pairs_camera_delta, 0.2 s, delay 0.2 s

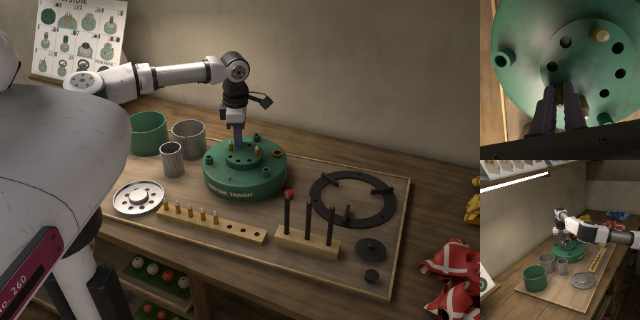R -5 -54 1196, 4 80 59, -7 59 -80, 10. Base. Camera 779, -5 -80 -60

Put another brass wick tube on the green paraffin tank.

position x=+0 y=+1 z=+0 rotation rx=-0.1 ry=+0.0 rz=+0.0 grip=+15 | base forward=+0 left=+0 turn_left=+0.0
